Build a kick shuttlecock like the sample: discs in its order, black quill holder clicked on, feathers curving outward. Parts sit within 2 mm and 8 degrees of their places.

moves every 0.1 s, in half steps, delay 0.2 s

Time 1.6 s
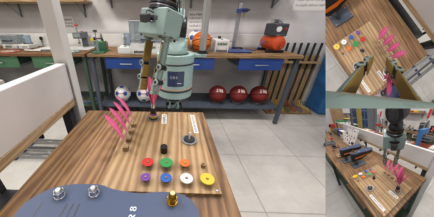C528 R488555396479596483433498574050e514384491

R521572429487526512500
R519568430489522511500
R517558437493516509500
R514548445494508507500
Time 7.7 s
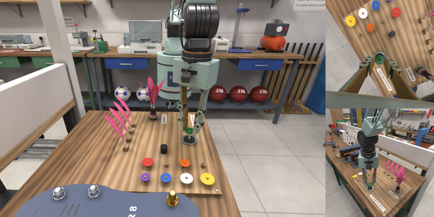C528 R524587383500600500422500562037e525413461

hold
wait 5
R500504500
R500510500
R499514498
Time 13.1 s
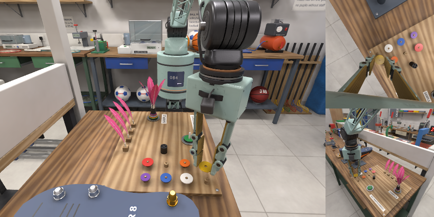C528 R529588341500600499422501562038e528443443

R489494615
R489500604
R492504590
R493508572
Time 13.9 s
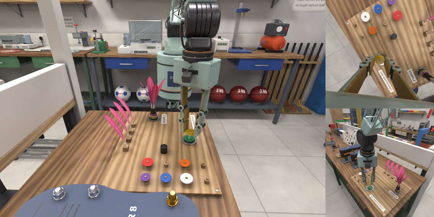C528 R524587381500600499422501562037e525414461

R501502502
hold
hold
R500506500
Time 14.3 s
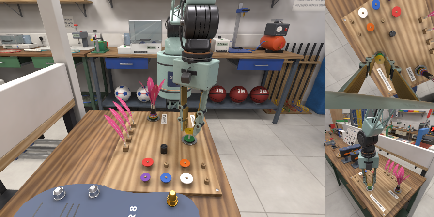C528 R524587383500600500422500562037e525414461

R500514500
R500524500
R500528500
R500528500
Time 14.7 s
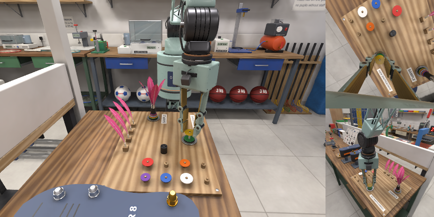C528 R524589383500600500422500562037e525415460

R500524500
R500514500
hold
hold
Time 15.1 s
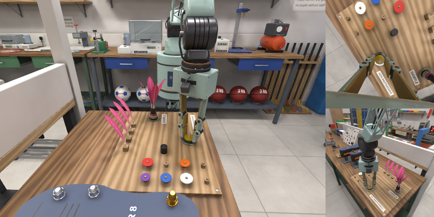C528 R524595383500600500422500562037e525418458

R500500500500500500510
R500500500500500500507
hold
hold
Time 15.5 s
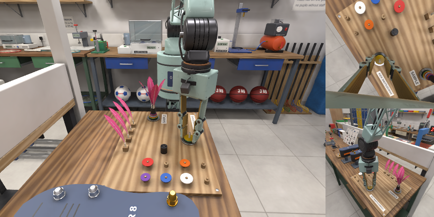C528 R524595383500600500422500562042e525418457

hold
R500486500
R499468498
R494458496
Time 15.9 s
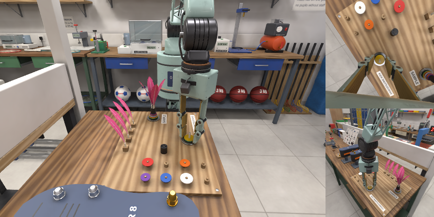C528 R524595383500600500422500562044e525418457

R487464488500500500497
R464474471500500500497
R442480453
R421492435502500499497
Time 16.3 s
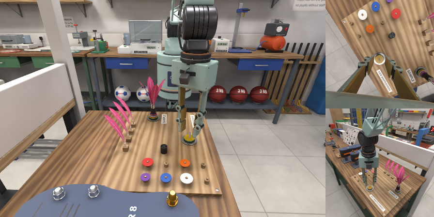C528 R522587381500600500422500562044e524414460

R411502424
R405510422
R409514427
R421520435
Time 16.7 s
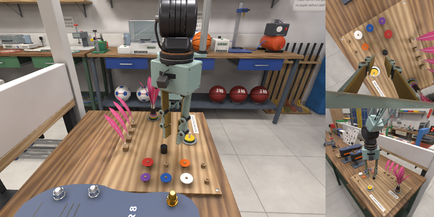C528 R505585367500600502422499562041e515421456

R434524445494500502500
R451528460
R469532476
R486530486
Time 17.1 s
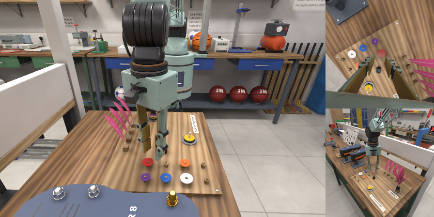C528 R490589354501600502422500562041e505435449

R496522495
R500510500
hold
hold
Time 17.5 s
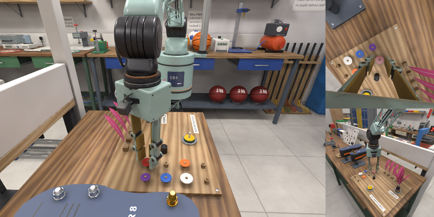C528 R487595352500600501422500562041e502441446

hold
R500500500500500500484
hold
hold
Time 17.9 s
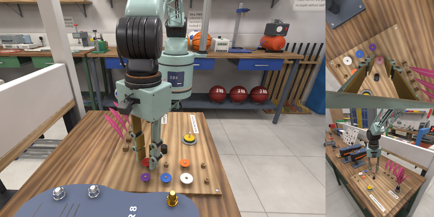C528 R487595352500600500422500562041e502440446

hold
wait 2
R502496499
R503482501
R509468507
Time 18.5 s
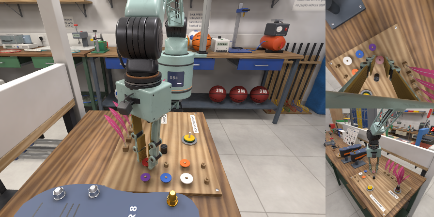C528 R487595352500600500422500562033e502440446

R524462521
R543468536
R568474554
R585480569
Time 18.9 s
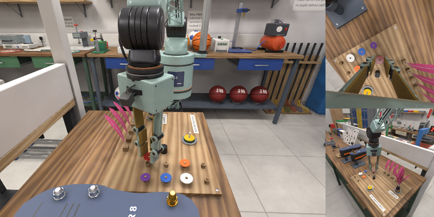C528 R489589354500600499422501562033e504435449

R591490575
R588496572
R579502565
R567506557
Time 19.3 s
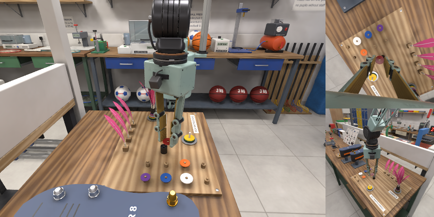C528 R506585368499600498422501562033e514421456

R555508544
R542510533
R526508522
R514508514
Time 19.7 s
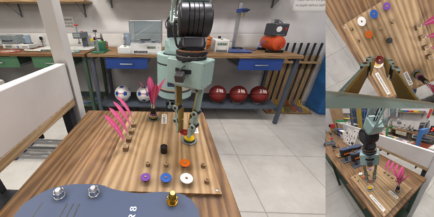C528 R520586380499600499422500562033e523414461

hold
R503502501
hold
hold
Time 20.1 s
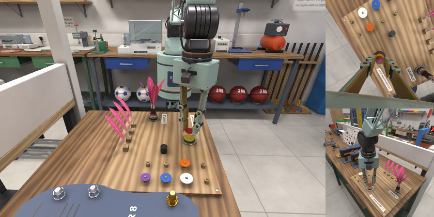C528 R524588383500600500422500562033e525413461

R499506498
R499512498
R500520500
R500524500
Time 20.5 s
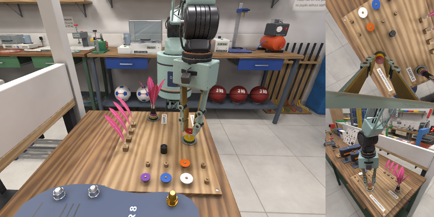C528 R524588383500600500422500562033e525414461

R500526500
R500522500
R500512500
hold
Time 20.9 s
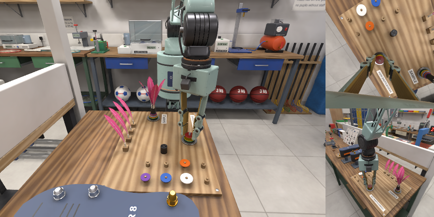C528 R524592383500600500422500562033e525417458

hold
R500500500500500500510
R500500500500500500507
hold
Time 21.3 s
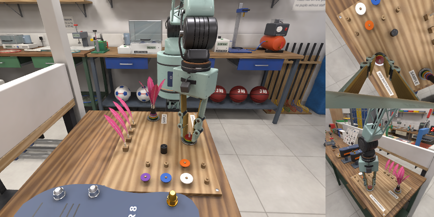C528 R524594383500600500422500562033e525418458

hold
R500498500
R500484500
R499468498
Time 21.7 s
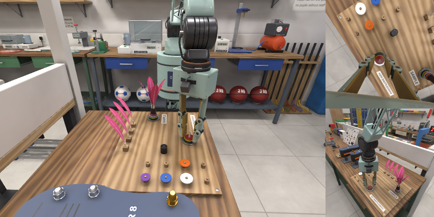C528 R524594383500600500422500562041e525418458

R497462488
R496468474
R490478444
R483484416
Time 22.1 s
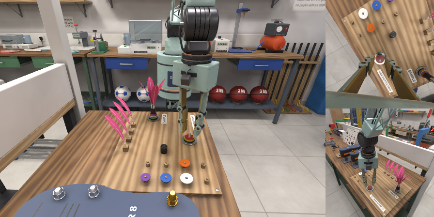C528 R524588381500600499422500562041e525415460

R478496394
R476504384
R476512384
R477520392
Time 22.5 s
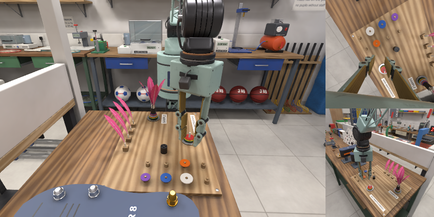C528 R520585363500600501422499562041e523423455

R482524408
R487526425
R491530447
R493532468
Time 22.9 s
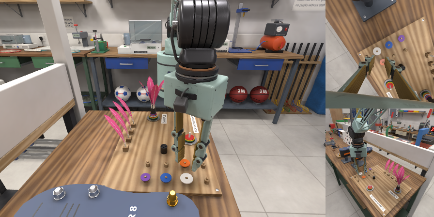C528 R516588342500600502422499562041e520442443

R497528486
R500518496
R500510500
hold
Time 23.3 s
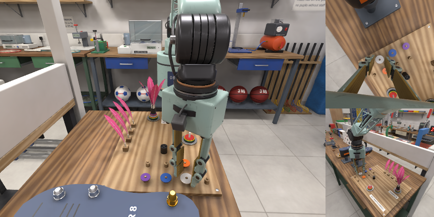C528 R515594336500600501422499562041e519453439

hold
hold
R502500499500500500484
hold
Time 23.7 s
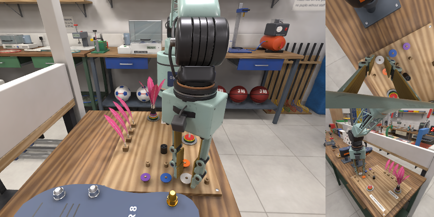C528 R515595336500600500422500562041e519452439

R500500500
hold
R500498500
R501484502
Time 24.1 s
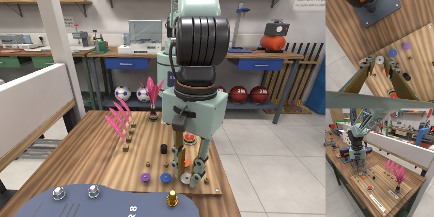C528 R515595336500600500422500562033e520452439

R501470508
R504462526
R509466548
R517472577
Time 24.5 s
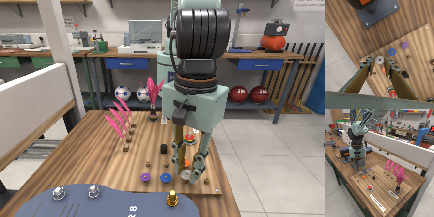C528 R516591337500600500422500562033e520449440

R521478599
R522486612
R523492614
R521502604
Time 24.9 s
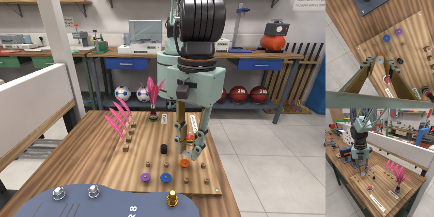C528 R519586355500600497422502562033e521431449

R519506589
R514508572
R510508556
R506508536
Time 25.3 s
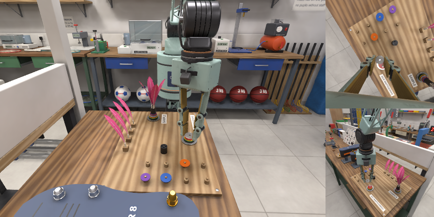C528 R523586376500600498422501562033e524417459

R505508522
R502506510
hold
hold
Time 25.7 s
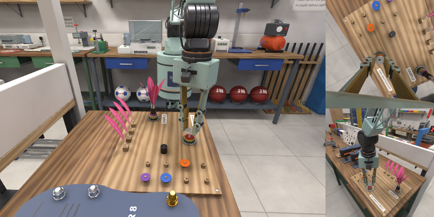C528 R524587383500600500422500562033e525413461

hold
R502504499
R502512499
R500518500
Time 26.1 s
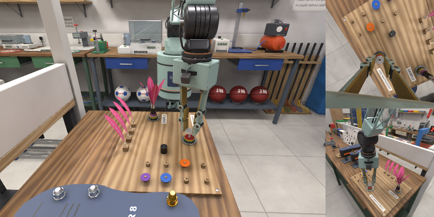C528 R524588383500600500422500562033e525414461

R500522500
R500522500
R500520500
hold
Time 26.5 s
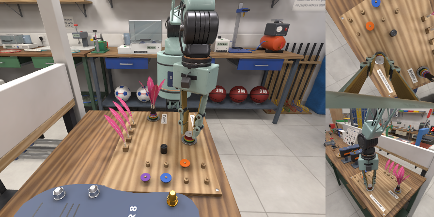C528 R524591383500600500422500562033e525416459

R500502500
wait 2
R500500500500500500510
R500500500500500500507
hold
